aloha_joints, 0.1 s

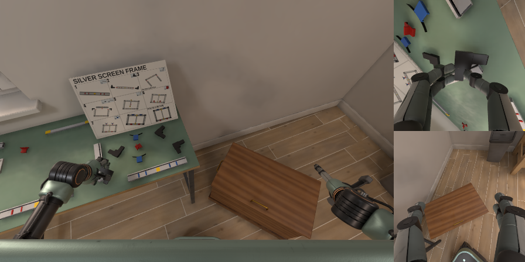R joints -47 60 126 -7 -64 -162, 336 -485 153, 50 -46 -73, -77 -63 -13, 126, tips 0 -75 146, 12 74 147, -12 74 147. L joints -18 31 104 22 -60 -9, 421 395 60, 42 7 -91, -87 33 -38, 15, tips 0 16 145, 12 -16 146, -12 -16 146. Torso joints 871. Base. Head 0 56. Camera 122 0 801, 56 0 -83, 0 -100 0
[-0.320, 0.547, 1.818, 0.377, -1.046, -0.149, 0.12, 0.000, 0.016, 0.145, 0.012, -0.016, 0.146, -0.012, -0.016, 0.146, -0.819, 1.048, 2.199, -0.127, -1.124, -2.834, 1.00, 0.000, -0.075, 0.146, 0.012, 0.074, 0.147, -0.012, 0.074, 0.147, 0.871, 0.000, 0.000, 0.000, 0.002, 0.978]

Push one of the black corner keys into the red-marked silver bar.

[-0.306, 0.642, 1.769, 0.513, -1.096, -0.443, 0.00, 0.000, 0.009, 0.142, 0.012, -0.010, 0.144, -0.012, -0.011, 0.144, -0.819, 1.048, 2.199, -0.127, -1.124, -2.834, 1.00, 0.000, -0.075, 0.146, 0.012, 0.074, 0.147, -0.012, 0.074, 0.147, 0.871, 0.000, 0.000, -0.001, 0.001, 0.978]
